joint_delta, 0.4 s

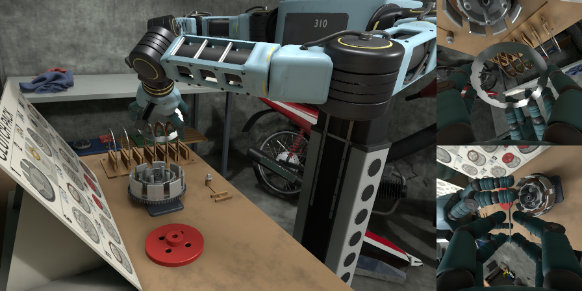R joints 82 72 -85 125 -80 46 -20, 450 -118 212, 27 65 -70, -27 -65 -71, 7, tips 19 -12 130, 19 12 131, -19 11 130, -19 -12 130. L joints 79 21 -83 79 -63 66 5, 464 -82 181, -26 -65 -71, 75 -60 28, 100, tips 19 58 132, 19 -58 132, -19 -57 133, -19 58 133. Torso joints 704. Base. Camera 689 562 391, -47 -80 -37, -87 49 6

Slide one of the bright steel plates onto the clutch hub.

R526558522535522550532504t500498501i500501500m500502501r500498501 L509495490498488504509485t499488502i500520503m500518503r500482503 B500500500
